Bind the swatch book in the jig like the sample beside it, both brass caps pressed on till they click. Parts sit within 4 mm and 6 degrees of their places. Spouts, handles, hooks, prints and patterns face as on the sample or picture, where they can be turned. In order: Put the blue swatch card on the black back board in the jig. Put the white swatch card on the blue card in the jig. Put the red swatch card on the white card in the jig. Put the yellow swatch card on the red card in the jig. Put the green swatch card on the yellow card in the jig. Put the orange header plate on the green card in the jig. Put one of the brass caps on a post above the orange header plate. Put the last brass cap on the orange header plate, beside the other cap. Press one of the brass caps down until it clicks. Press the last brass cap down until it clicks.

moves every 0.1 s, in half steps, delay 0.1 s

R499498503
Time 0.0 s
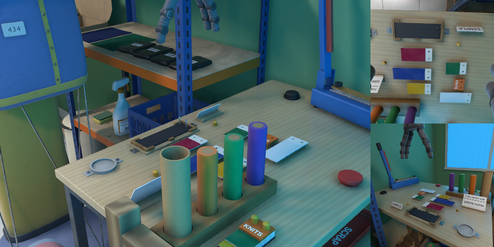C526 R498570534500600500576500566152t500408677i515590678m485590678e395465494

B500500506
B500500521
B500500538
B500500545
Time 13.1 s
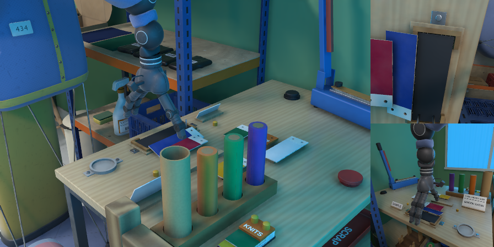C526 R473637526500600501426499568152t500393667i515607668m485606668e402494463

R514498497504464500500i500497502m500498501
R514498499506464500500i500498501m500499501e497498499
R513498499506462500500t500502501i500496502m500497502
R513498499504462500500t500500501i500499500m500499500
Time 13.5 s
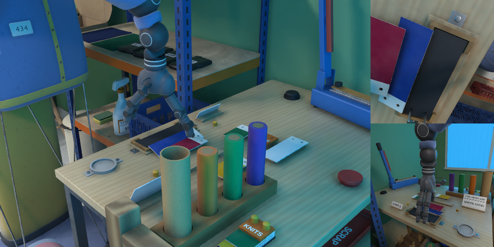C526 R476637525499600505411497546152t500397670i515602671m485602671e402493463

R514498499504462499500
R514498499506462498500
R513498499506464500500i500501500m500501500
R514498499506464500500t500500499
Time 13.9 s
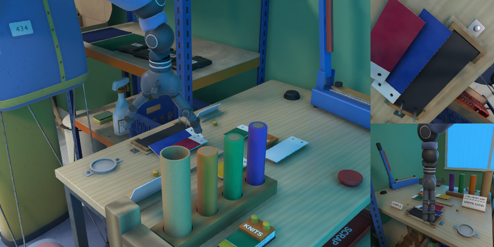C526 R479637525498600509402496518152t500397671i515601671m485601671e403493464

R514498499504462500500e508494510
R514498499504462500500e512494515
R515498500506464500500e511496513
R512500497506464500500
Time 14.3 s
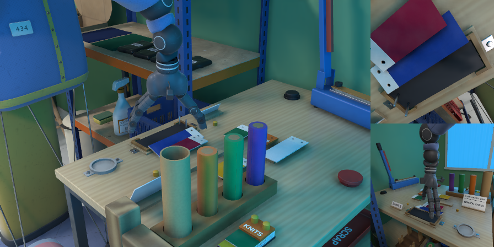C526 R482637524494599512401496489152t500397670i515602671m485602672e405492466

R514498497506462498500
R513498499504462499500
R514498499504464500500
R515498500506464500500
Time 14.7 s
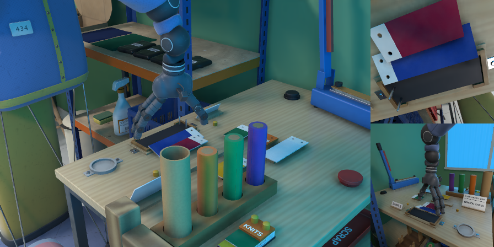C526 R485637523491599514408497462152t500397670i515602671m485602672e407490470

R515498500506464500500
R513498499504464499500
R510498498504470499500
R509498501502480499500e513508506
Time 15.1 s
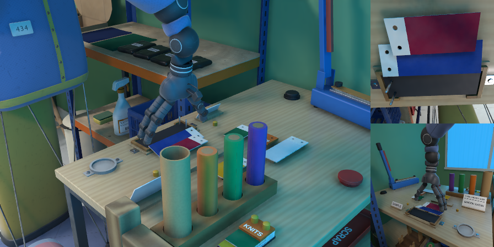C526 R488637522488598515421500438152t500397670i515602671m485601672e410489474

R503498503502488499500e509518494
R501498502500494500500e504522488
R501498502500498500500
hold
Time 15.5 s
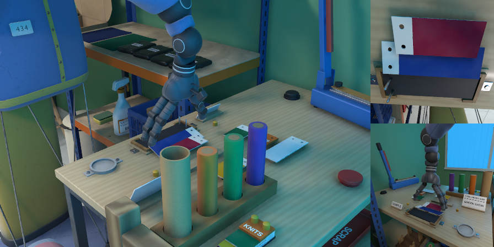C526 R488637522486598515427500432152t500397670i515602671m485601672e411491473

hold
hold
R500510504495500504500i500498501m500499501
R498524507492500507500t500503502i500496502m500496502
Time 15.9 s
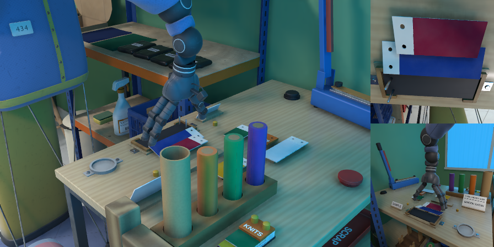C526 R488637522486598515427500432152t500397670i515602671m485601672e411492473

R499530509494500507500i500497502m500497502
R498526505497500503500t500502501i500498501m500497501
R496520500t500505502i500495502m500495502
R491514495498500501500t500501500i500499500m500499500
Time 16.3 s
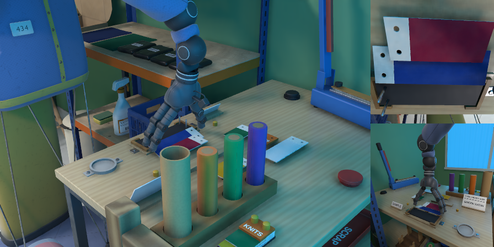C526 R488644523482598512427495432152t500399671i515598673m485598673e417494477

R486506492t500504502i500497502m500497502
R483500489t500507504i500495503m500495503
R482500488501500497500t500508504i500493503m500494503
R484502487t500507504i500494503m500494503e481518467
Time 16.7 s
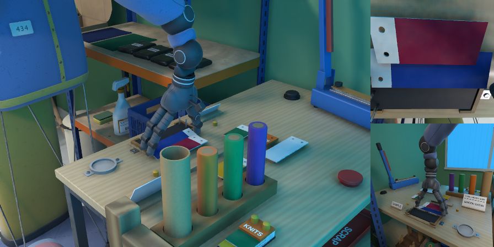C526 R485645520482598511427495432152t500404674i515594676m485593676e416495475

R484502487501500497500t500495497i500506497m500506497e481526462
R485504489504498499500t500493497m500507497e482526464
R486504491503498497500t500493496m500508496e482520471
R486502492501500497500t500498499m500503499
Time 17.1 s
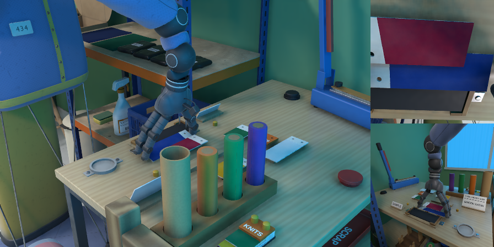C526 R482646517484598514427498431152t500400672i515597674m485597674e411498468

R493496498
R502494506502500499500m500499500
Rt500501501
Rm500499500
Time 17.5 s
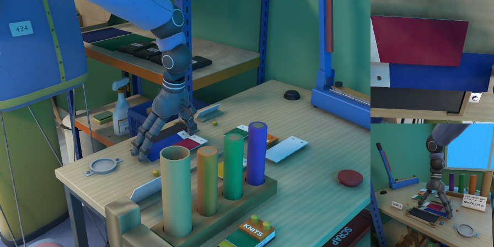C526 R481646517486598515427500431152t500400671i515598673m485599674e409499465

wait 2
R500498504t500506504i500496503m500496503
R501500504
Rt500506503i500495503m500495503
R500498504t500506502i500494503m500494503
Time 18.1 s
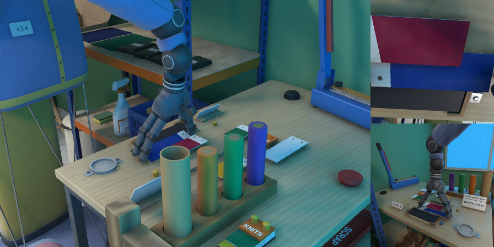C526 R481646517486598515427500431152t500403675i515596675m485596675e409500465

R493496509t500501500i500498501m500498501
R486492514t500503501i500496502m500496502
R483490517t500508503i500494502m500493502
R480486521499498498500t500512505i500492503m500491503
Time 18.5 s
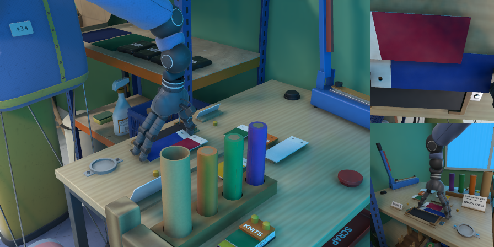C526 R480646518486598515427500432152t500404674i515594677m485594676e408499464

R481476523496496495500m500493503
R484466519493492492500t500512505i500491504m500491504
R494462513490496491500m500490504
R500466511490496491500t500510504
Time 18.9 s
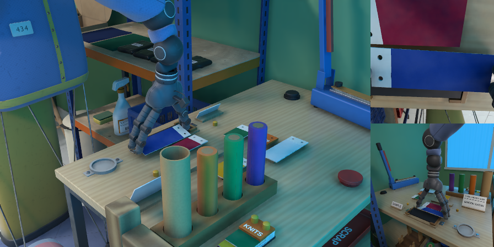C526 R477641521489599511426499433152t500406675i515592677m485593677e406495465

R500472517490498491500i500491503
R501478525489500489500t500510504i500495501m500489504
R499486537487500490500t500510504i500495501m500490503e514478529
R502494544487500490500t500506502i500496501e525482535
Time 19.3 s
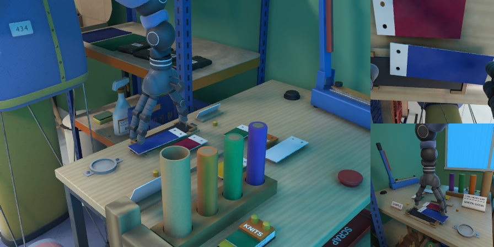C526 R477636524497600503427500432148t500414679i515584680m485585680e404489468

R503500546489500489500t500496497i500502498m500503498e526490535
R503502529493500494500t500496496i500502497m500502497e515496516
Rt500497497i500502498m500501498
Rt500503499i500498499m500498499
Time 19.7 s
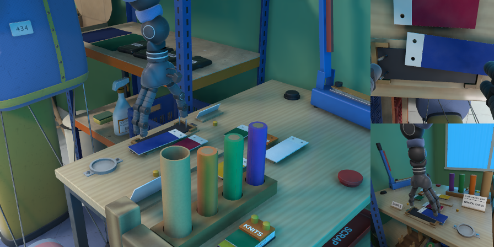C526 R478635532503600496427499432146t500415678i515583679m485583679e409485475

R498498501t500506500i500496500m500496500
hold
Ri500496500m500496500
Rt500502499i500497499m500496499
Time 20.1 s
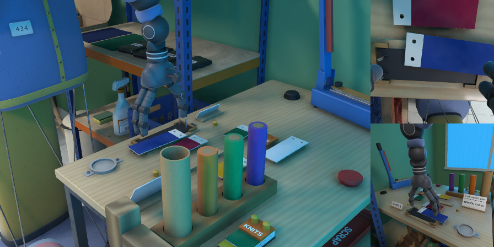C526 R478635531503600496427499432137t500420677i515579679m485579679e409485475

Ri500497499
Rt500502500i500496500m500496500
Rt500503500i500495500m500495500
Rt500504500i500495500m500495500
Rt500504500i500495500m500495500
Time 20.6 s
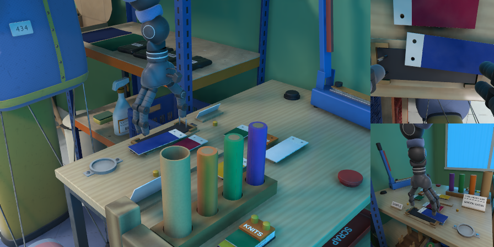C526 R478635532503600496427499432128t500423677i515574678m485573678e409485475

Rt500503500i500495500m500495500
Rt500503500i500495500m500495500
Rt500503500i500495500m500495500
Rt500504500i500495500m500495500
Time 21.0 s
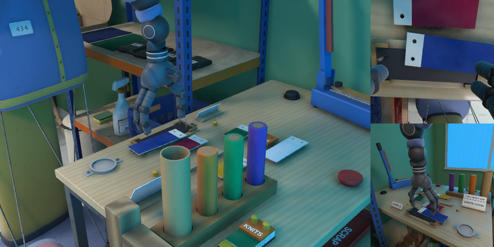C526 R478635532503600496427499432118t500427677i515568678m485567678e409485475

Rt500504500i500495500m500495500
Rt500504500i500495500m500495500
Rt500504500i500495500m500495500
Rt500504500i500495500m500494500
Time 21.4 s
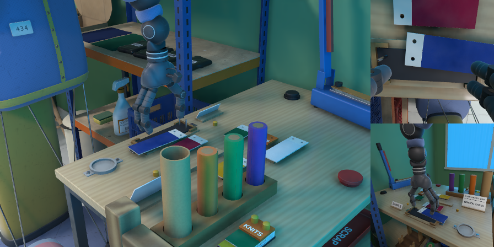C526 R478635532503600496427499432107t500432677i515562678m485562678e409485475

Rt500504500i500495500m500495500
Rt500505500i500495500m500495500
Rt500505500i500495500m500495500
Rt500505500i500495500m500495500
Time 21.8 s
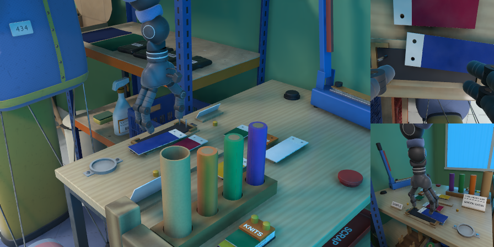C526 R478635532503600496427499432097t500437677i515556678m485556678e409485475

Rt500504500i500495500m500495500
Rt500504500i500495500m500495500
Rt500504500i500495500m500495500
Rt500504500i500495500m500495500
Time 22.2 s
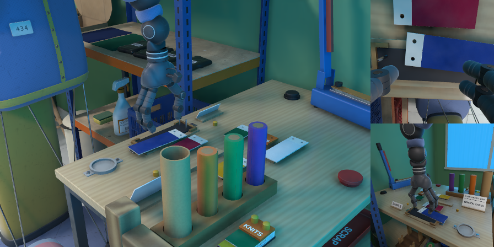C526 R478635532503600496427499432086t500442677i515551678m485550678e409485475

Rt500505500i500495500m500495500
Rt500505500i500495500m500495500
Rt500505500i500495500m500495500
Rt500505500i500495500m500495500
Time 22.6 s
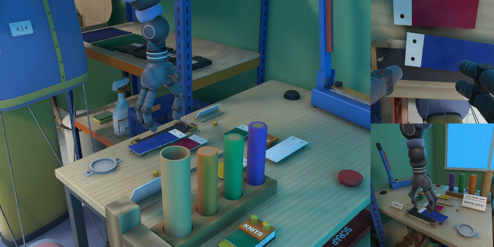C526 R478635532503600496427499432075t500447677i515545678m485544678e409485475

Rt500505500i500495500m500495500
Rt500505500i500495500m500495500
Rt500505500i500495500m500495500
Rt500505500i500495500m500495500
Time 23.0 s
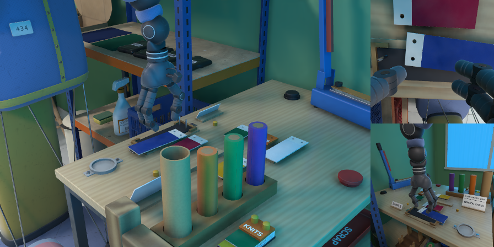C526 R478635532503600496427499432064t500453677i515540678m485539678e409485475

Rt500505500i500495500m500495500
Rt500505500i500495500m500495500
Rt500505500i500495500m500495500
Rt500505500i500495500m500495500
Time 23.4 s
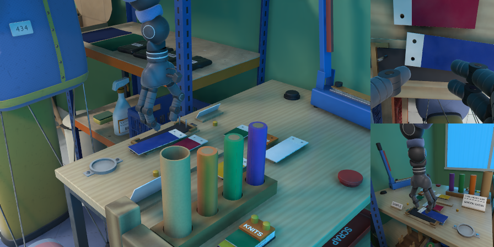C526 R478635532503600496427499432052t500459677i515534678m485533678e409485475

Rt500505500i500495500m500495500
Rt500505500i500495500m500495500
Rt500505500i500495500m500495500
Rt500502500i500499500m500499500
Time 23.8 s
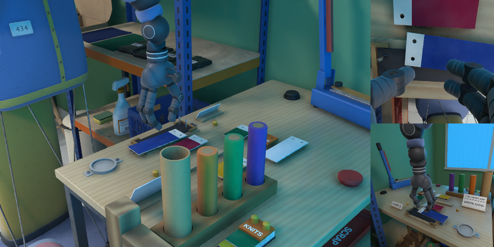C526 R478635532503600496427499432040t500465677i515528678m485527678e409485475

R501498504500504500500t500492500i500513500m500514500
R502498506501512502500t500489500i500516500m500517500
R503498507501520504500t500491500
R506496510500530504500
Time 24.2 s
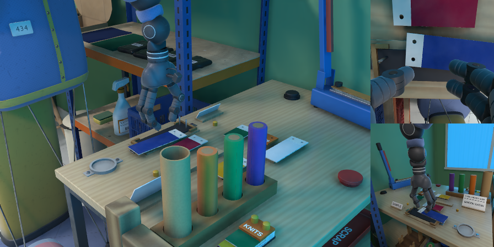C526 R478635532502600496424499435052t500461677i515535678m485535678e409486475

R507496512500536504500
R510496513502536506500
R509496512502536506500
R507496512500538506500e514516503
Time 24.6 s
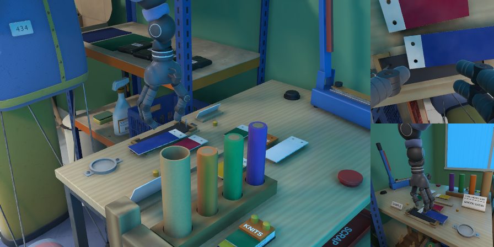C526 R480635534498600497411497455062t500457677i515542678m485542678e412489475

R507498512500538506500e514516503
R510496513501538504500e512518497
R509496512501538504500
R508496510500538506500
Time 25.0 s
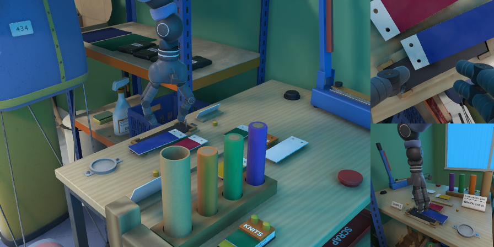C526 R481635536493600499402493482062t500457677i515542678m485542678e414492476

R509498512500538506500
R510496513502536506500
R507496512502536506500
R506498510502538506500
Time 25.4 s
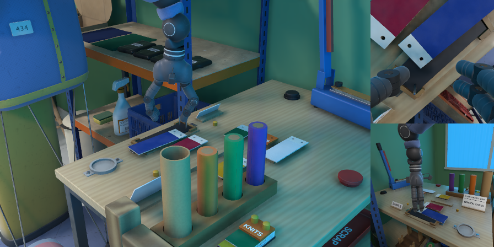C526 R483634538489599503401489510062t500457677i515542678m485542678e416496475

R509498512501538504500
R508496510500538504500e504518494
R507496512500538506500
R508496514502536506500
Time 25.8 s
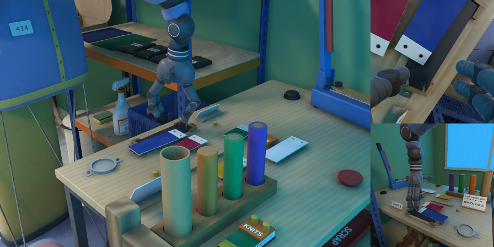C526 R485634540487599507409485538062t500457677i515542678m485542678e417501472

R509498512502536506500
R506500510502536506500
R504500511501532504500
R506500509501524502500
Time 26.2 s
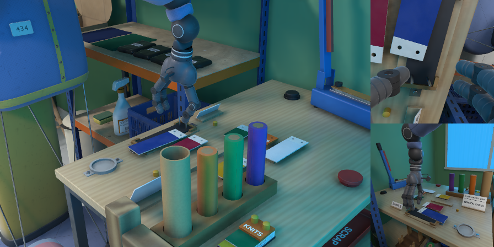C526 R487634542485598513423480561062t500457677i515542678m485542678e417506470

R504502505501516502500
R501504504501510502500
R500504504
R500500504
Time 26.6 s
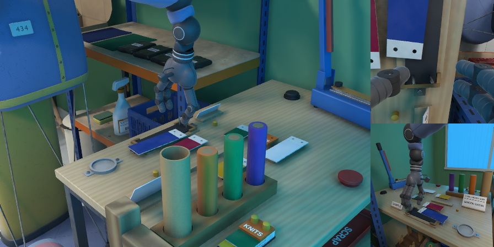C526 R487635543486598516433479571062t500457677i515542678m485542678e417510468

hold
hold
R501500502
R501510502
R501522502498500501500
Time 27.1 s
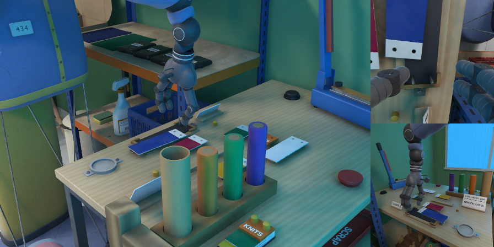C526 R487635543486598516433479571062t500457677i515542678m485542678e417510468

R499528503e510512505
R496526501e506512500
R490516497
R484504493
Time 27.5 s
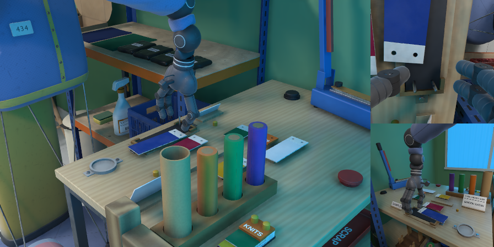C526 R487641543485598515433479571062t500457677i515542678m485542678e419512468

R482498492
R482498492
R483498494
R483498494
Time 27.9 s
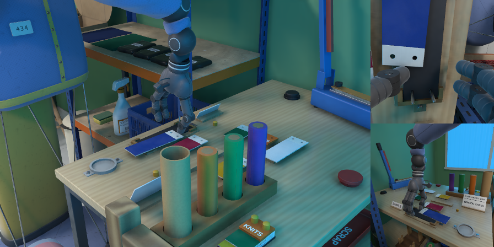C526 R484641541485598515433479571062t500457677i515542678m485542678e417513465

R482498492
R482498492
R482498492
R483498494
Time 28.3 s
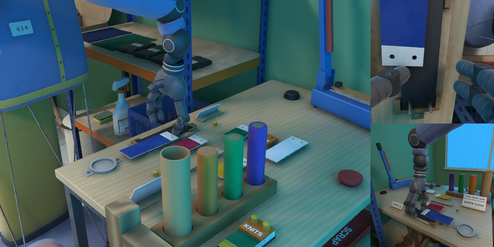C526 R480641538486598515433479571062t500457677i515542678m485542678e414513462

R488498496
R490496495
R490482495
R491468493498504501500t500503499
